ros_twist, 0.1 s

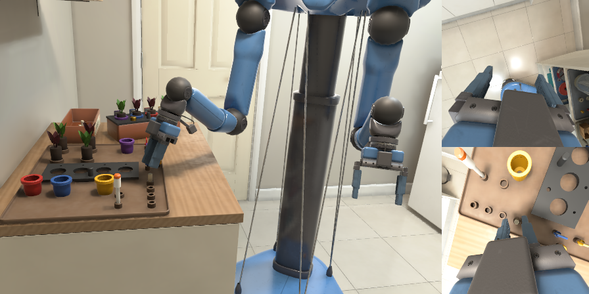R 515 -339 80, 39 -18 -90, -42 -91 0, 28. L 410 273 77, 37 7 -93, 17 -99 -1, 94. Base. Camera 1378 248 495, -87 -37 -33, -41 91 5

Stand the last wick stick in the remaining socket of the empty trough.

right_twist: {linear: {x: 0.003, y: 0.003, z: -0.006}, angular: {x: 0.00, y: 0.00, z: 0.00}}
right_gripper: {position: 0.028}
left_twist: {linear: {x: 0.000, y: 0.000, z: 0.000}, angular: {x: 0.00, y: 0.00, z: 0.00}}
left_gripper: {position: 0.094}
cmd_vel: {linear: {x: 0.000, y: 0.000}, angular: {z: 0.00}}
